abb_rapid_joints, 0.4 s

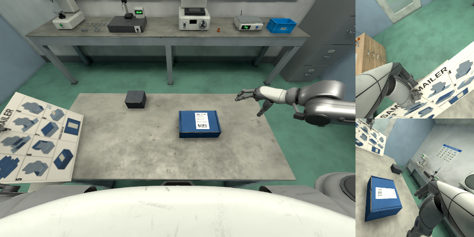R joints 52 105 -81 137 68 -7 11, 490 -339 235, 18 17 -97, 67 70 25, 104, tips 9 -10 133, 26 112 135, 7 113 135, -11 44 71. L joints 1 121 -42 99 114 -51 94, 356 732 245, 12 -49 -87, 20 -84 50, 0, tips 17 -42 133, 24 -55 135, 3 -55 134, -11 -55 131. Torso joints 790. Base. Head 0 56. Camera 124 1 677, 56 0 -83, 0 -100 0
T_ROB_R: MoveAbsJ [52.2,104.6,-81.3,136.5,68.0,-7.2,11.3], vmax, fine, tool0;
T_ROB_R: g_MoveTo 103.7;
T_ROB_R: Set_thumb [8.7,-10.4,132.9];
T_ROB_R: Set_index [25.7,112.3,134.8];
T_ROB_R: Set_middle [6.7,113.0,135.4];
T_ROB_R: Set_ring [-10.7,43.8,70.9];
T_ROB_L: MoveAbsJ [1.5,121.4,-41.5,99.0,114.3,-51.4,94.3], vmax, fine, tool0;
T_ROB_L: g_MoveTo 0.0;
T_ROB_L: Set_thumb [17.3,-42.3,133.4];
T_ROB_L: Set_index [24.4,-55.1,134.8];
T_ROB_L: Set_middle [2.5,-55.0,134.3];
T_ROB_L: Set_ring [-11.4,-54.8,131.3];
Set_torso [790.3];
Set_base [0.0,0.0,0.0];
Set_head [0.0,56.0];

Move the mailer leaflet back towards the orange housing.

T_ROB_R: MoveAbsJ [52.2,104.6,-81.3,136.5,68.0,-7.2,11.2], vmax, fine, tool0;
T_ROB_R: Set_thumb [8.8,-10.5,133.2];
T_ROB_R: Set_index [25.6,112.2,135.0];
T_ROB_R: Set_middle [6.8,112.8,135.4];
T_ROB_L: MoveAbsJ [2.6,123.0,-41.6,98.6,116.4,-53.2,92.8], vmax, fine, tool0;
T_ROB_L: g_MoveTo 0.2;
T_ROB_L: Set_thumb [22.2,-81.8,110.1];
T_ROB_L: Set_index [19.6,-33.2,122.7];
T_ROB_L: Set_middle [5.3,-43.9,127.8];
T_ROB_L: Set_ring [-11.4,-48.5,128.0];
Set_base [0.0,0.2,0.0];
